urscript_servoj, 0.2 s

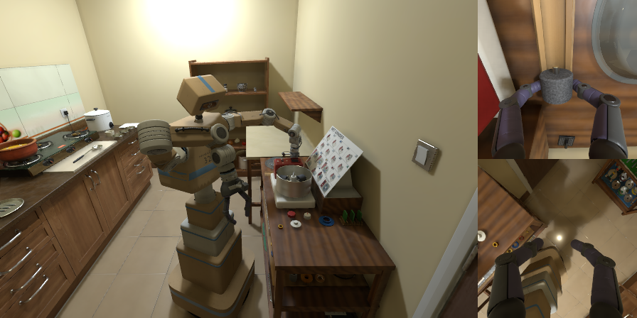R joints 143 42 -126 123 -75 11 -81, 399 -339 282, 31 -14 -94, -43 -90 0, 45, tips 0 -31 146, 0 30 146. L joints 94 53 -126 59 -60 18 34, 409 547 37, 0 1 -100, -40 92 0, 43, tips 0 29 145, 0 -31 146. Torso joints 479. Base. Camera 682 -916 822, -39 81 -43, 91 42 -4
servoj([2.4990, 0.7352, -2.2012, 2.1532, -1.3018, 0.1970, -1.4202]) # right
rq_move(165) # right
set_thumb([0.000, -0.031, 0.146]) # right
set_index([0.000, 0.030, 0.146]) # right
servoj([1.6460, 0.9212, -2.2038, 1.0310, -1.0546, 0.3112, 0.5987]) # left
rq_move(167) # left
set_thumb([0.000, 0.029, 0.145]) # left
set_index([0.000, -0.031, 0.146]) # left
set_torso([0.479])
set_base([0.000, 0.000, 0.0000])

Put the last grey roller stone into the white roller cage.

set_index([0.000, 0.031, 0.146]) # right
servoj([1.6808, 0.9327, -2.2027, 1.0499, -1.0859, 0.3074, 0.5933]) # left
rq_move(197) # left
set_thumb([0.000, -0.016, 0.119]) # left
set_index([0.000, 0.032, 0.101]) # left
set_base([0.000, 0.000, -0.0002])
